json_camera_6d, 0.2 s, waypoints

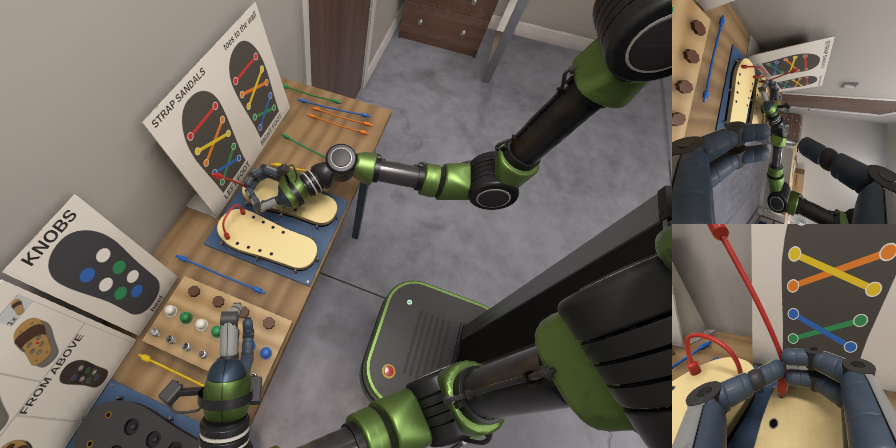R -215 -86 844, -98 -3 18, 11 -91 39, 0, tips 0 -7 130, 12 6 131, -12 8 131. L -147 133 535, -7 -71 70, 8 -70 -70, 27, tips 0 22 129, 12 -21 131, -12 -21 131. Base. Camera 1586, 3 -49 -87
{"right": {"position": [-0.215, -0.086, 0.844], "rotation": [-0.154, -0.403, -0.902, 0.105, -0.914, 0.391], "gripper": 0.000, "thumb": [0.000, -0.007, 0.130], "index": [0.012, 0.006, 0.131], "middle": [-0.012, 0.008, 0.131]}, "left": {"position": [-0.147, 0.133, 0.535], "rotation": [-0.994, -0.010, -0.109, 0.085, -0.705, -0.704], "gripper": 0.027, "thumb": [0.000, 0.022, 0.129], "index": [0.012, -0.021, 0.131], "middle": [-0.012, -0.021, 0.131]}, "base": [0.000, 0.000, 0.000]}

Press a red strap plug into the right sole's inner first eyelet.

{"right": {"position": [-0.213, -0.083, 0.846], "rotation": [-0.155, -0.404, -0.902, 0.105, -0.914, 0.391], "gripper": 0.000, "thumb": [0.000, 0.002, 0.124], "index": [0.012, -0.002, 0.126], "middle": [-0.012, 0.001, 0.127]}, "left": {"position": [-0.147, 0.133, 0.535], "rotation": [-0.994, -0.010, -0.109, 0.085, -0.704, -0.705], "gripper": 0.027, "thumb": [0.000, 0.023, 0.129], "index": [0.012, -0.022, 0.131], "middle": [-0.012, -0.021, 0.131]}, "base": [0.000, 0.000, 0.000]}
